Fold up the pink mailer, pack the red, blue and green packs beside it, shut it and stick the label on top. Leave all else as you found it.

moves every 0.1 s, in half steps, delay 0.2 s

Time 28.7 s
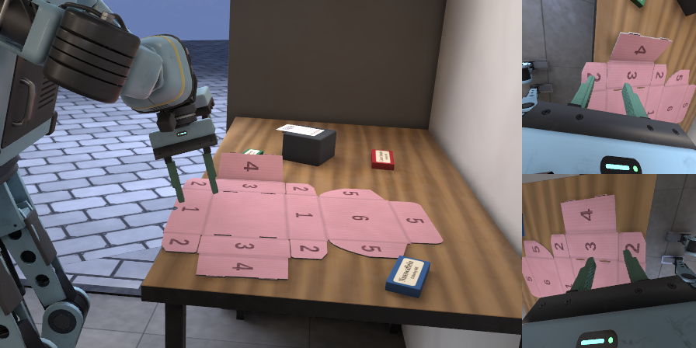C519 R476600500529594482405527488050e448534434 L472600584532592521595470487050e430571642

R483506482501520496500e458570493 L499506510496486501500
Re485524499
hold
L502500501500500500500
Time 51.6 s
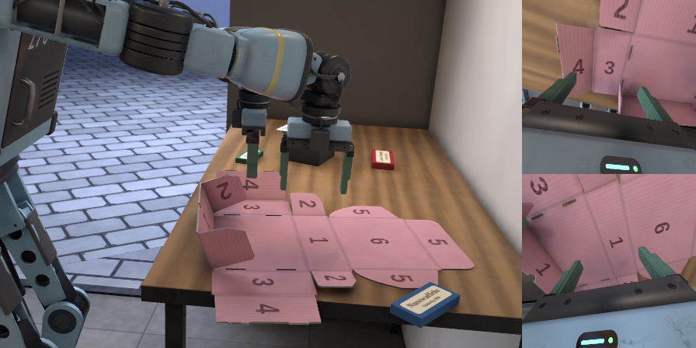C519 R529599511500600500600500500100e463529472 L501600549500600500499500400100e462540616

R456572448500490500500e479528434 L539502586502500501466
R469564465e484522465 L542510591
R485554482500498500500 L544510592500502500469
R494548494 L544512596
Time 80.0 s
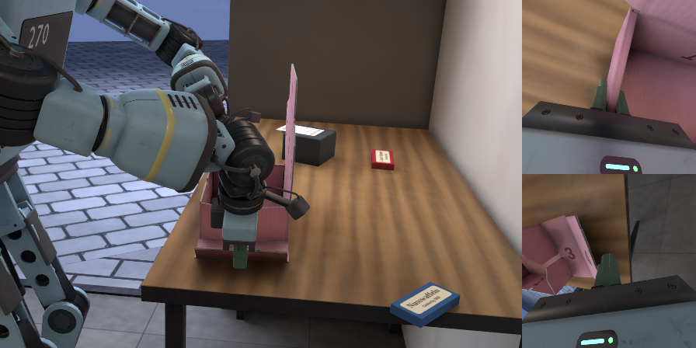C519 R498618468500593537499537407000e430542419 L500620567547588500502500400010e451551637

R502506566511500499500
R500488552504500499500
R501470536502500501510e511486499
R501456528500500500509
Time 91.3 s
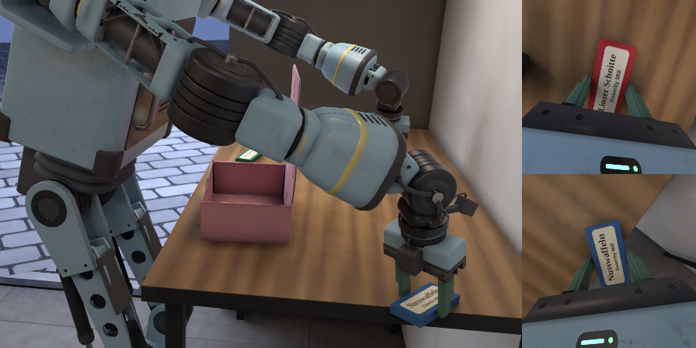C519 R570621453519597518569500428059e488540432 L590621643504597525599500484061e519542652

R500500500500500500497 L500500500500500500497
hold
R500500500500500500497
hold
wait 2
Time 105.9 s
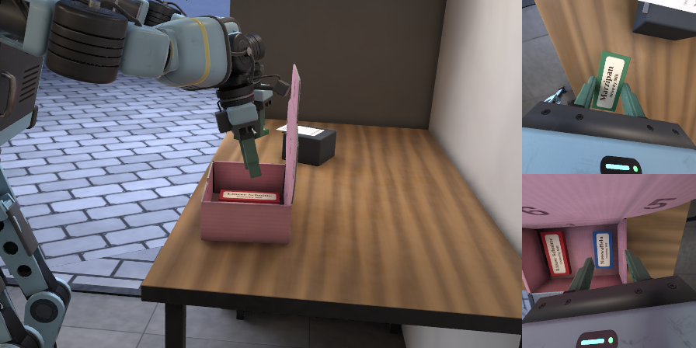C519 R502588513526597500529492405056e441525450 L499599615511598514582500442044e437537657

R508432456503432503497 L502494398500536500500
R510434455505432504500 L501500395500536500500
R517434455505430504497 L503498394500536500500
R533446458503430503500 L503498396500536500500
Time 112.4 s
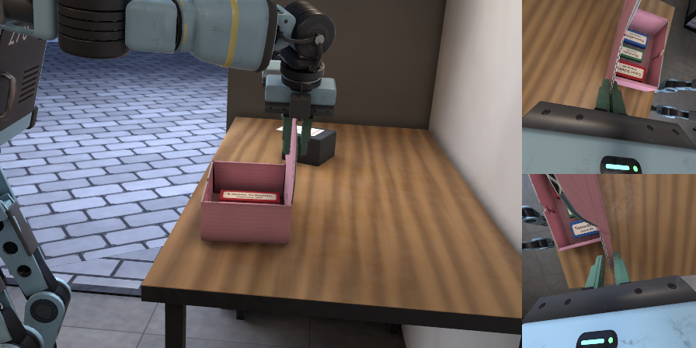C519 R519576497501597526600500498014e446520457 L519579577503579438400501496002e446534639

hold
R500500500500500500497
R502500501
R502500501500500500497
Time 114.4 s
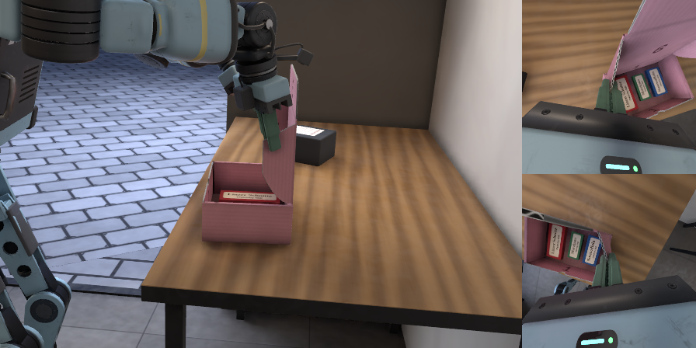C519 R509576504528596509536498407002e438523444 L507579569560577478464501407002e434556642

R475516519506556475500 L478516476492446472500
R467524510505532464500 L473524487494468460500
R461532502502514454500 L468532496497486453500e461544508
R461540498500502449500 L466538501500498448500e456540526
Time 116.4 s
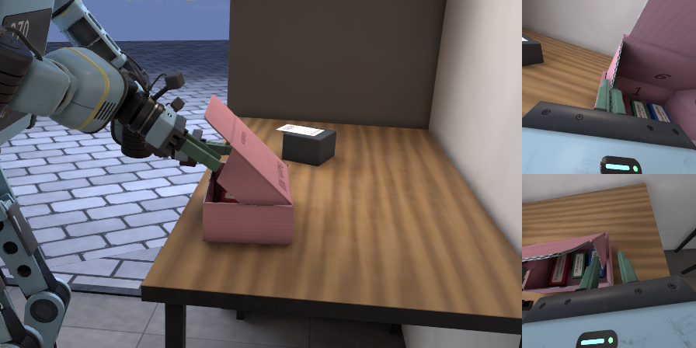C519 R486582499579560511519493402033e415526422 L493596564600510503503497400002e418576635

R512450489481458527500
R507446511480456529508
R504438533479454531500
R500436551477452530508
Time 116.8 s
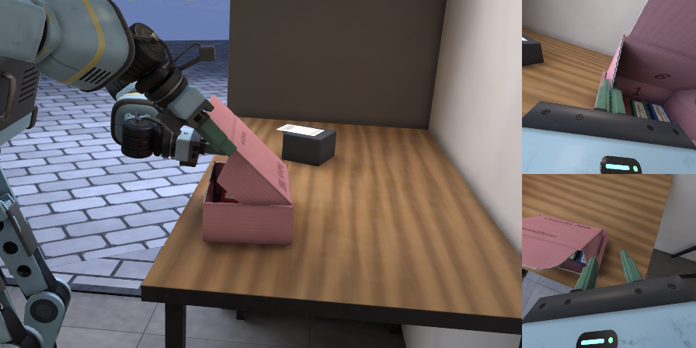C519 R490570494557579524555486417049e414512420 L493596564599510503503497400002e418576635

R500446563477448532500
R502466570476448534508e581456579 L500500500499500497500
R508490578477448532500e588468598
R514510585477450532508
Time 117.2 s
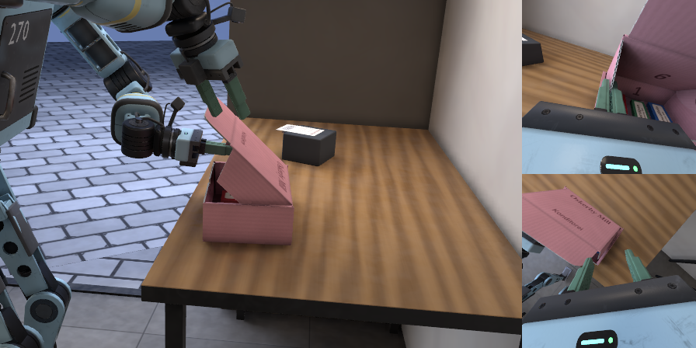C519 R491560504531591525580489441064e429501432 L493596564600510503503497400002e418576635

R516522585477450532500
R517524583477450530508
R518524580478452529500
R517520571481458525500
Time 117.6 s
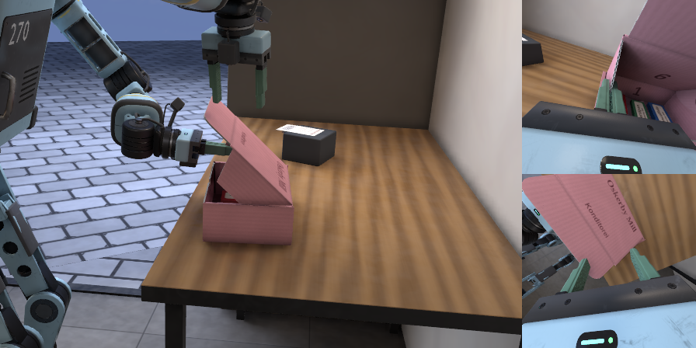C519 R495563524497599512598506481081e447501459 L493596564600509503503497400002e418576635

R509512543489474513500
R504504514
hold
hold
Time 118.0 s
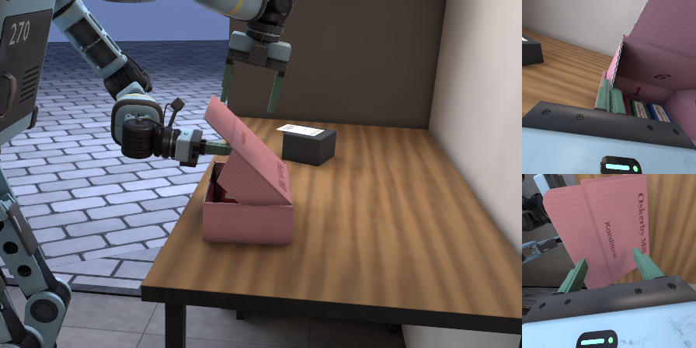C519 R497565534483599500599517500081e452504479 L494596564600509503503497400002e418576635

hold
hold
hold
hold
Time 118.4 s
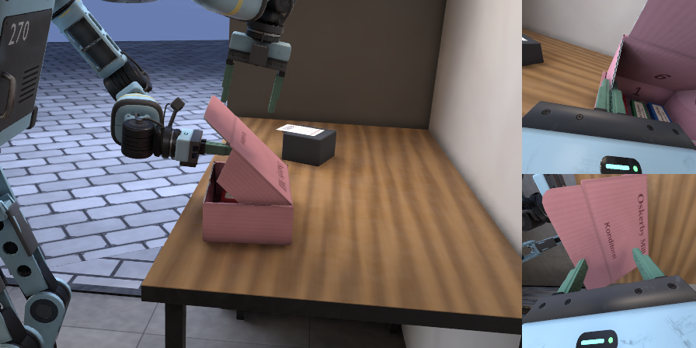C519 R497565534484599501599516500081e452504478 L493596564600509503503497400002e418576635

R502500501499500502500
hold
hold
hold
R484518497499500496500e497496482
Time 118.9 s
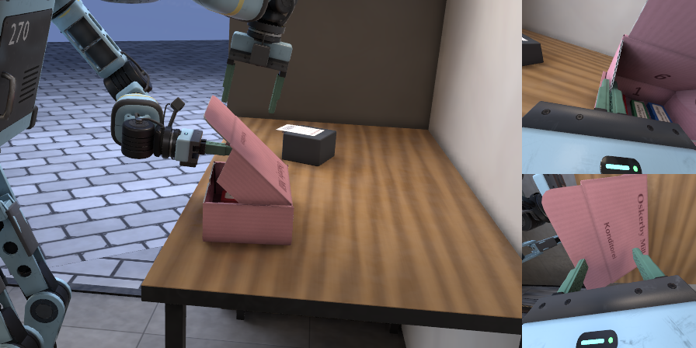C519 R498565534483599500599517500081e452504479 L493596564600509503503497400002e418576635

R473534493
R468538494
R473538498501500498497
R479544499501500498496
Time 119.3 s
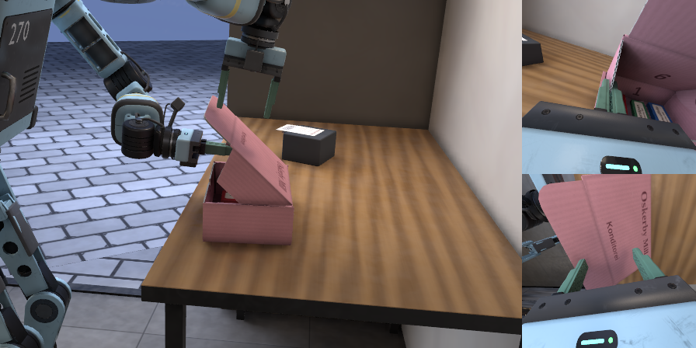C519 R494570533485599500599515500081e452505475 L493596564600509503503496400002e418576635

R490550499
R501552498
R511550499
R521544499e503520518
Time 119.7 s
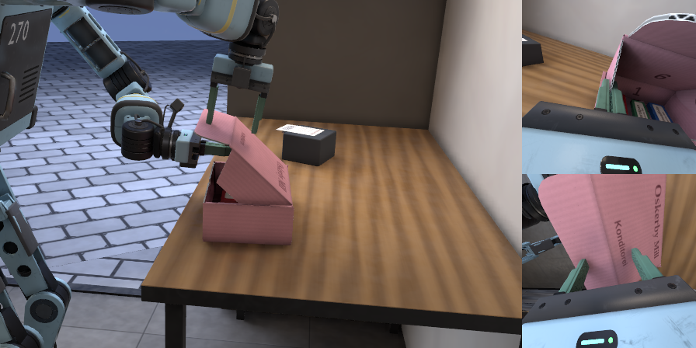C519 R490578533485599501599515500078e451510473 L493596564600508503503497400002e418576635

R527540500499500497497e503518524
R530532499e503518524 L498498499
R528532499e503522522
R520522498e502514513
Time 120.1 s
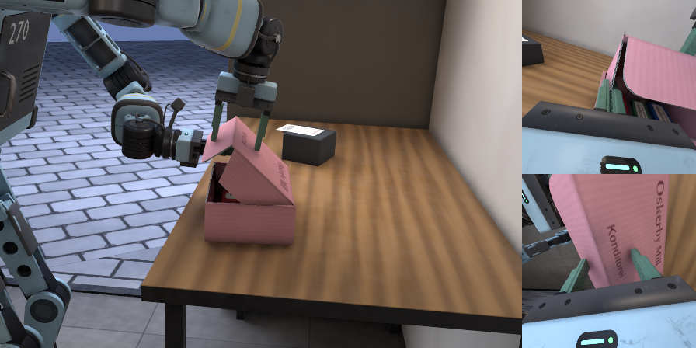C519 R494586533485599500599515500075e452513477 L494596564600509504504497400002e418576634

R509512499 L499496497498502499514
hold
hold
hold
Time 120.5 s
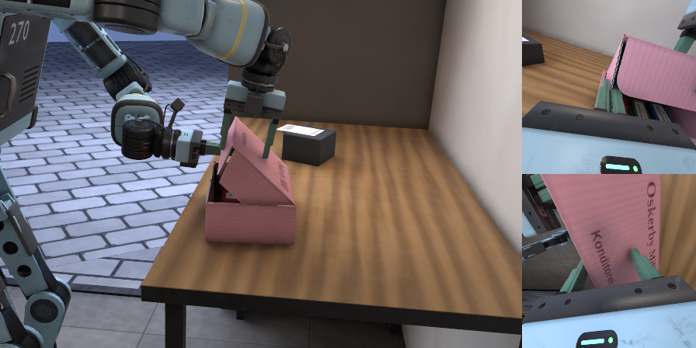C519 R496588533485599500599515500075e452515479 L494596564600509504504497400002e418576634

R503506499
hold
hold
hold
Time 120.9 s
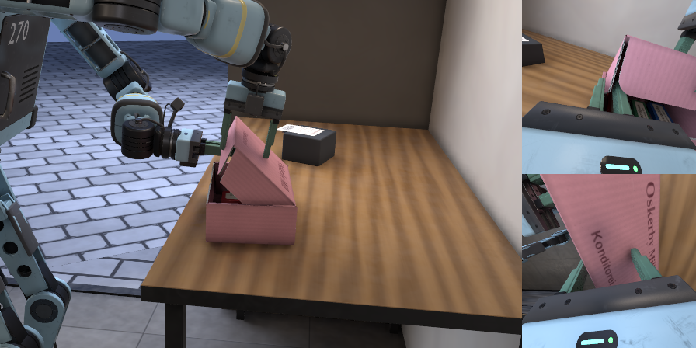C519 R497588533486599500599514500075e452515479 L493596564600509503504496400016e418576635

L494500498
L467498498
L437494498500500500504
L430494509e476510522
L445498526500500500509
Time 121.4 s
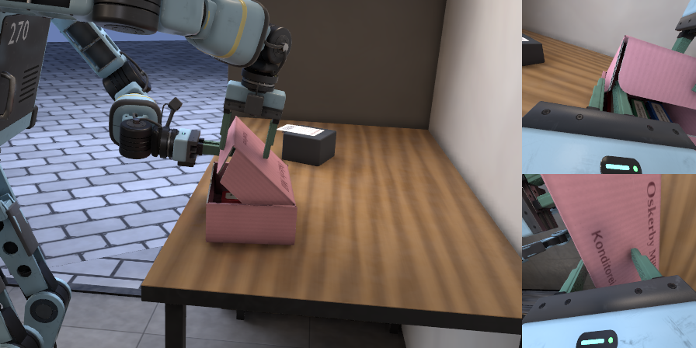C519 R496588533486599500599514500075e452515479 L489596564600509503503496400016e415577636

L470498553
L486500569
L497502549
L501500517
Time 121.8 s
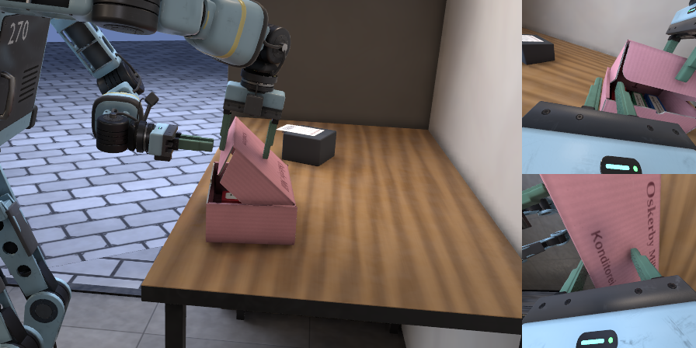C519 R496588533486599500599514500075e452515479 L478595572600509503503496400025e410576647

L502500501
hold
hold
hold
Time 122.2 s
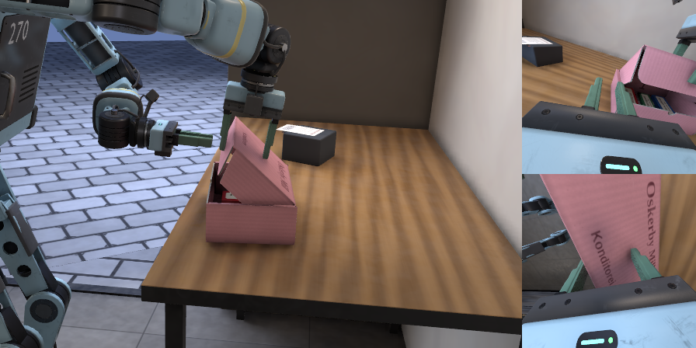C519 R496588533486599500599514500075e452515479 L478595576600508503503496400025e409576649

hold
L504502501
hold
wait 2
R500518500500498487500 L518496542522508497500e510468545
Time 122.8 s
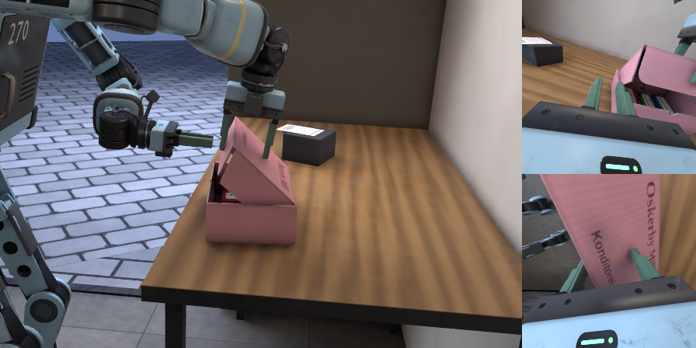C519 R496588533486599500599514500075e452515479 L478595576600508503503496400025e410576649

R496532499500496473500 L534492583545516491503e511438588
R492538498499498464500 L542490602554520490500e503426600
R490540497500500462500 L539492599554520490500e495424593
R492540498502500463500 L540492597554520490500
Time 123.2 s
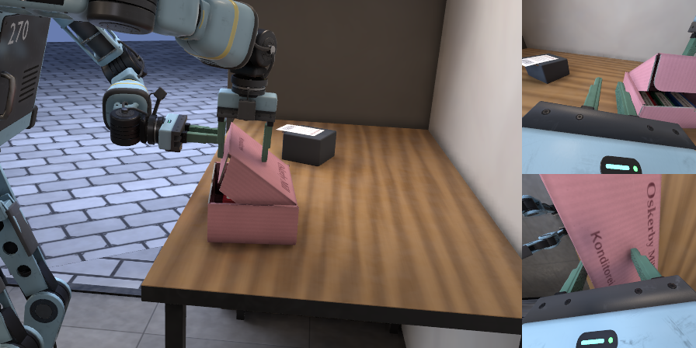C519 R495593533504600499600496502075e451513473 L484593590600504495494522403028e411566663

R492538498500500466515 L540492597553520492500
R488530498501500479500 L539494599551520491500
R484520499501500492529 L539494599552520490503e481432553
R482514498499500502500 L538496597554520490500
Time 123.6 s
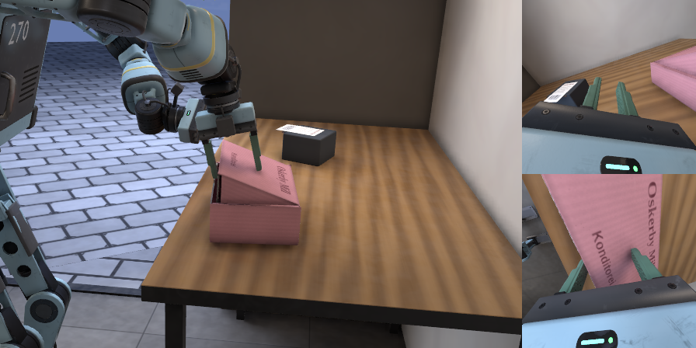C519 R493600533527596500596473502090e450514468 L493591611598501480483559421028e407550679

R482512498499500508500 L540494597553520492500
R484520499 L537498598553520492500
R490524499 L537496600552520490503
R494528500 L537496600552520490500
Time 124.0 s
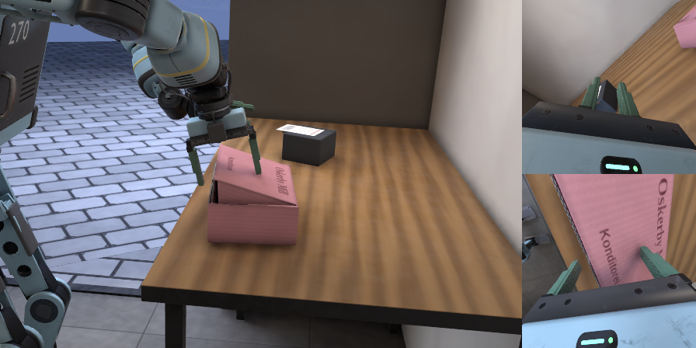C519 R489602533525597501597475502106e450515468 L501590633594505467479586454031e403538687

R496526499 L537496598553520492500e508462509
R498520499 L537496598553520492500
R498514499 L537494594549520491500
L521500557531512495500
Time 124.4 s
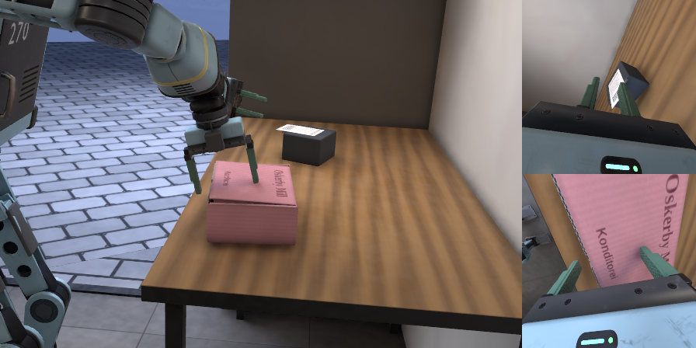C519 R489607533525597501597475502105e450518468 L509589655589513456482598494034e404530690

R500498500499500504480 L507500517
R504460501499500508500e503472499
R511420504500500513462e503452497
R528404505501500517500e503452505
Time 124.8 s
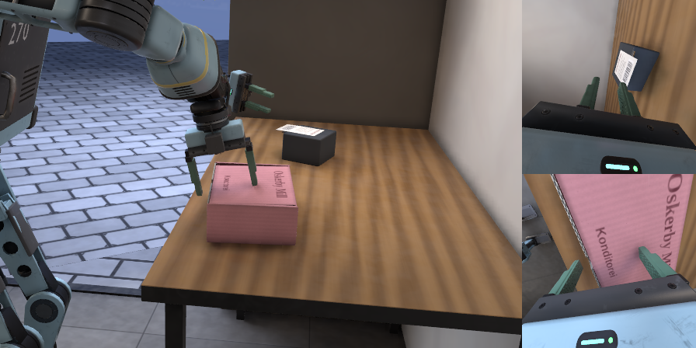C519 R489605533522597500597478502087e450516469 L512589662587518454484598508034e406529689

R542412507500500519470e503464518
R554414509501500517500e507472532
R558416510501498517473e507476542
R558416508501498517500
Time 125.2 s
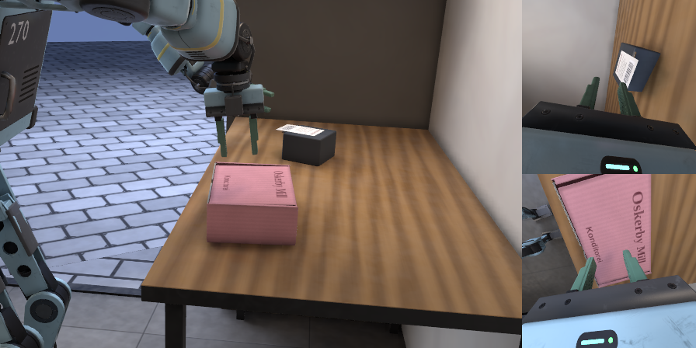C519 R497585534511599500599489502042e451508472 L512589662587518454484598508034e406529689

R554420509499500515500
R534452505499500510500
hold
hold
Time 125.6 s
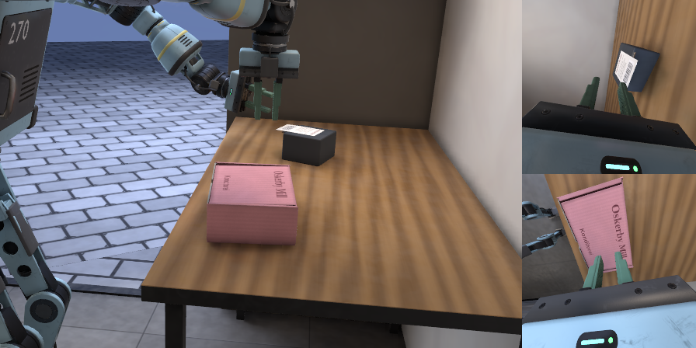C519 R508569536500600500600500503022e452504483 L512589662587518454484598508034e406529689

hold
R500500500
hold
hold
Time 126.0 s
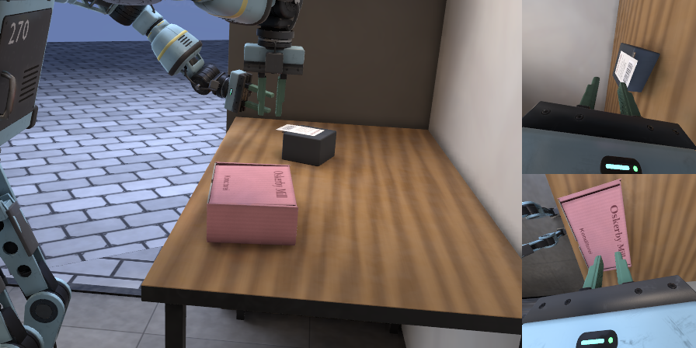C519 R508569536500600500600500502022e453504483 L512589662587518454484598508034e406529689

hold
R498500499
hold
R500500500
hold
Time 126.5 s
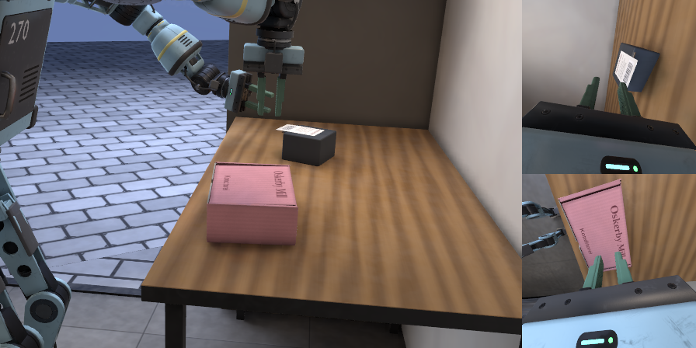C519 R508569536500600500600500503022e453504483 L512589662587518454484598508034e406529689

L506518494
L518550483
L534570473
L548566469
L550544470501500498496
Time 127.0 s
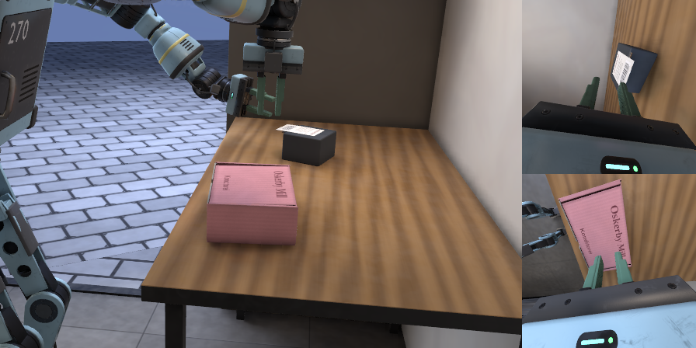C519 R508569536500600500600500502022e453504483 L514596659587518454484598508034e412535683

L544524474
L528510484
L513502494
hold
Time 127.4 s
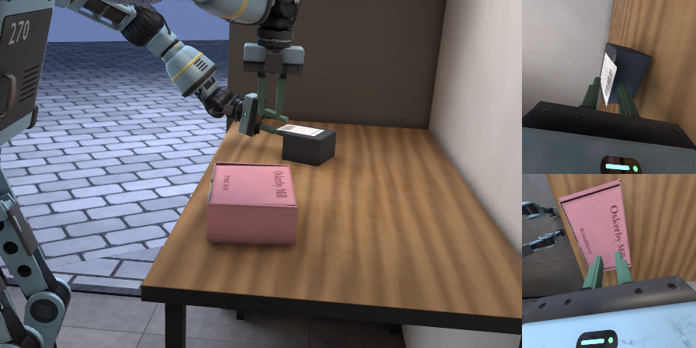C519 R508569536500600500600500502022e453504483 L525604653587517453485599508030e421542673

hold
L500500500500500500470
hold
hold
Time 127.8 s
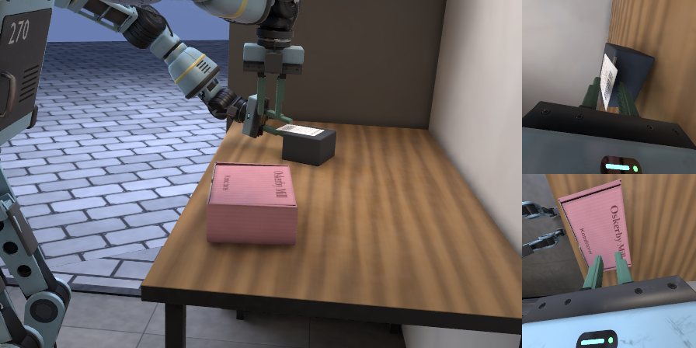C519 R508569536500600500600500502022e453504483 L525604653587517454485599508023e421542673

hold
hold
hold
hold
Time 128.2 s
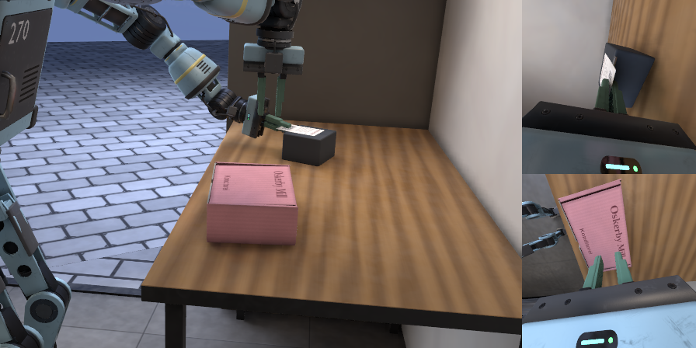C519 R508569536500600500600500502022e453504483 L525604653587516454485599507004e421543673

hold
hold
hold
L498500499
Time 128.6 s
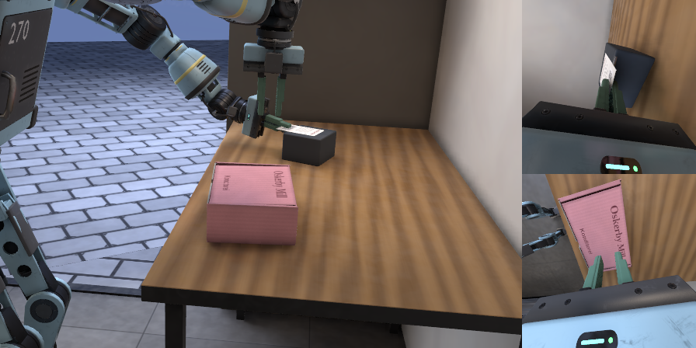C519 R508569536500600500600500502022e453504483 L525604653587516454486599507004e421543673

hold
hold
L498500499501500503512
hold
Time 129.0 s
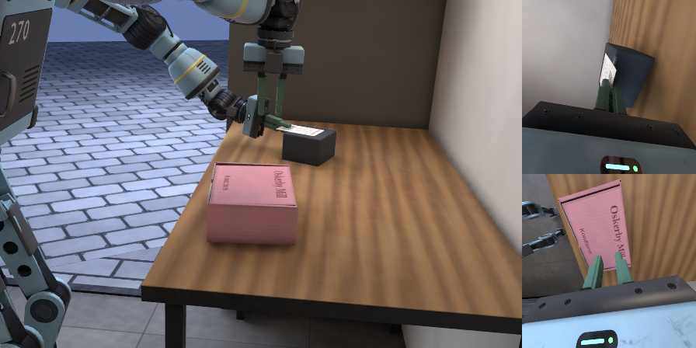C519 R508569536500600500600500502022e453504483 L525604653587516454486599507004e421543673

hold
hold
L497500503
L492498506
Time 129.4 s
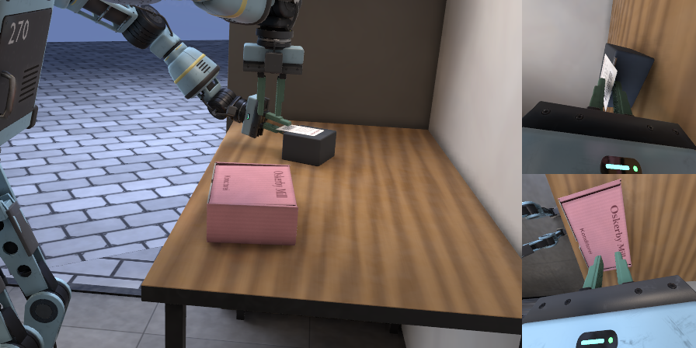C519 R508569536500600500600500502022e453504483 L525604653587517454485599508016e421542673

L490496505
hold
L498500499
hold
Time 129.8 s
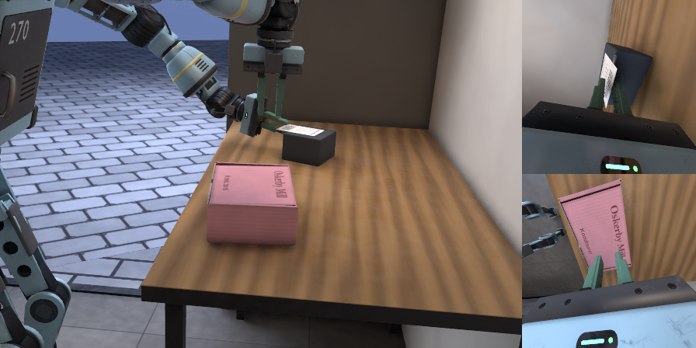C519 R508569536500600500600500502022e453504483 L523603654587517454485599508016e420541675

L500502500500500500485
hold
L500500500
hold
L499506502502500501500
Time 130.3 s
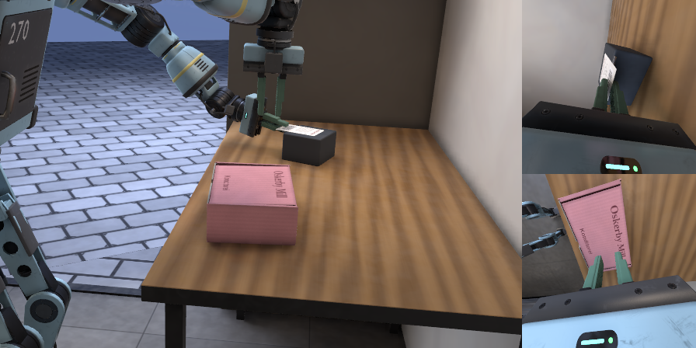C519 R508569536500600500600500503022e452504483 L524603654587516454485599507000e420541675

hold
hold
L482500511
L464490520
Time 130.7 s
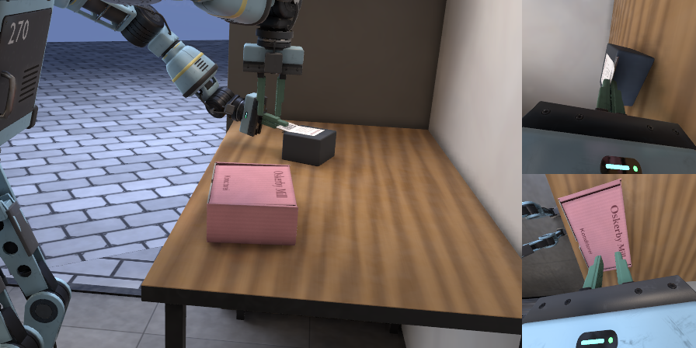C519 R508569536500600500600500502022e453504483 L524603654587516454486599507000e420541675

L451470526
L451450526
L467428506500500500500
L476420484500498500500
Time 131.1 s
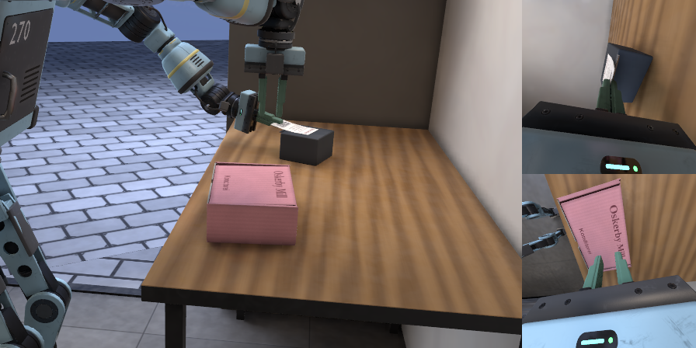C519 R508569536500600500600500503022e453504483 L517599657587517454485599508000e411535684

L482442452500494500500
L483474423500492500500
L483492410500490500500e491518501
L487494412501490498500
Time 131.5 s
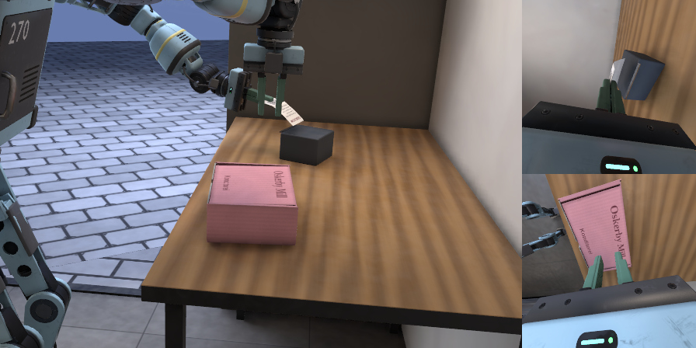C519 R508569536500600500600500502022e453504483 L511585651589517457484598508000e403530690

L487496410499490497500
L487494405498490499500
L484496402500490500500e538512474
L484496400502488501500e548512467
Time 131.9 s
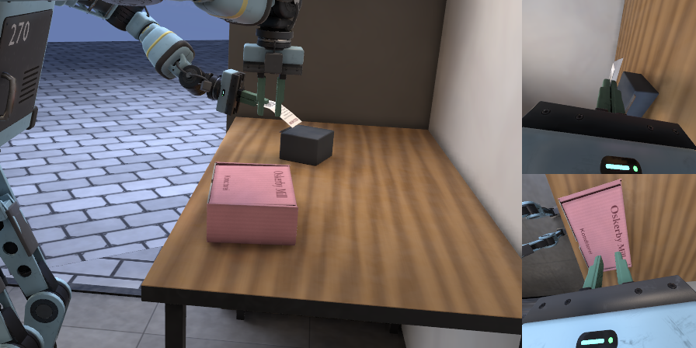C519 R508569536500600500600500503022e453504483 L508584631592516464485599505000e405534688

L485496398502488501500e551520460
L483500398500488500500e553530454
L484494400500488500500e553534446
L485496398500488500500e555538436
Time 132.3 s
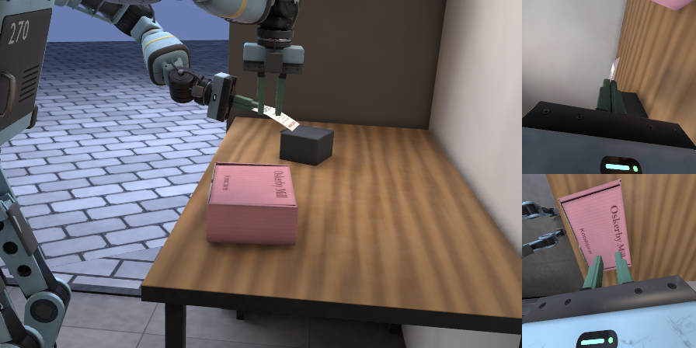C519 R508569536500600500600500502022e453504483 L504583609594517472483598505000e416538680

L485496398501488498500e553538427
L483500398500488500500e550542417
L482502400500488500500e544544411
L483502398500488500500e540544404
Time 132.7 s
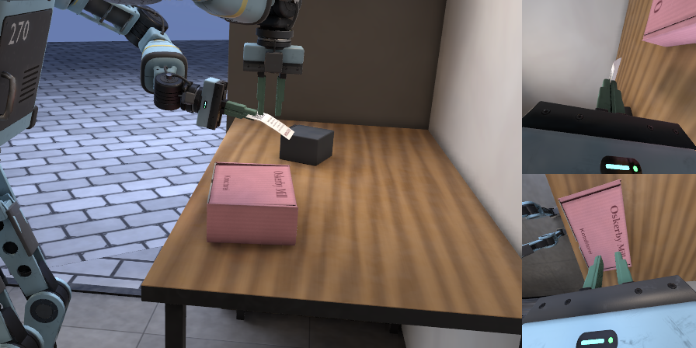C519 R508569536500600500600500502022e453504483 L501582587597517480483599504000e427547664

L485504398500488500500e534542397
L483508398500488500500e525542392
L482510400498488499500e515538389
L482514400498488499500e508534385
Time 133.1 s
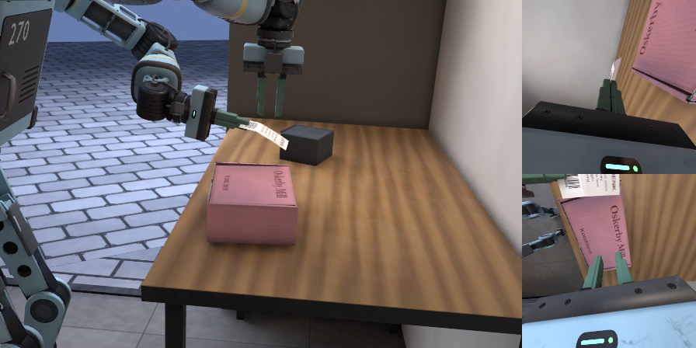C519 R508569536500600500600500502022e453504483 L497583565598518489482598502000e434556642

L484516400500490500500e501530382
L482520401500490500500e490526383
L484516419500490500500e487516403
L492508460
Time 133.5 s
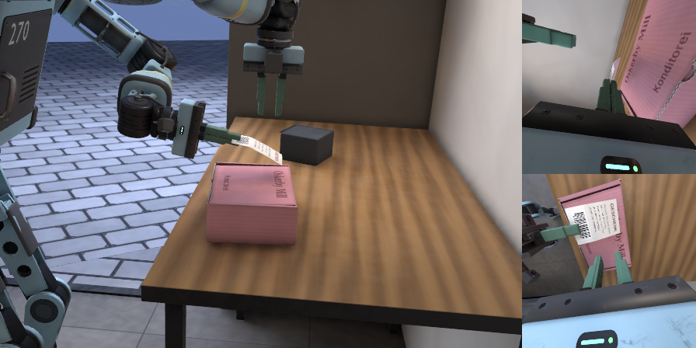C519 R508569536500600500600500502022e453504483 L493587540598517499483598500000e434563616

L499502491
hold
hold
hold
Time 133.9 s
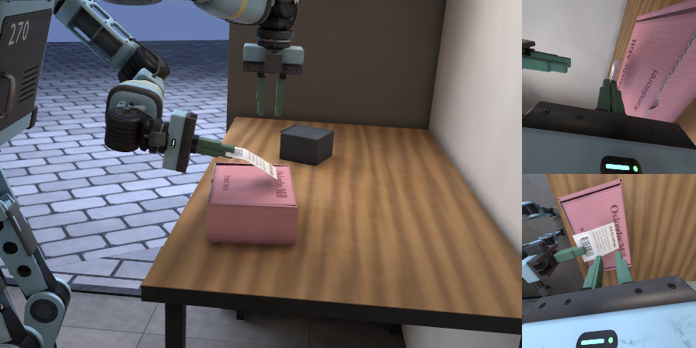C519 R508569536500600500600500502022e453504483 L492588535598517501483598500000e433564610

R510546501500502500490 L504518501
R518592502e504550527 L504534506
R512612502500502500500e502560526 L501540504
R506600500e498556518 L496532501
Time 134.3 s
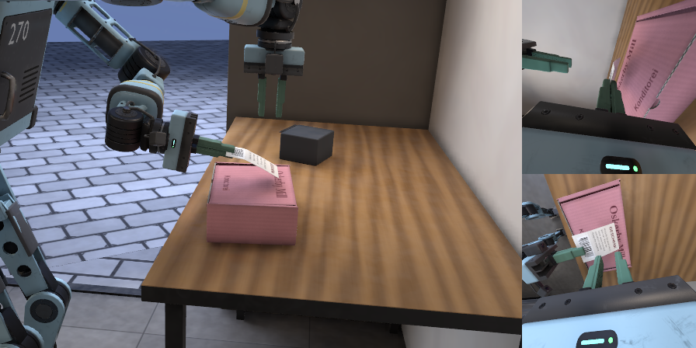C519 R509576536500600500600500502014e453510486 L492591535598518501482598500000e432565610

R501592498e496552518 L492528499
R498586499 L492526499
R500562500 L497512501
R500544500 L500504500
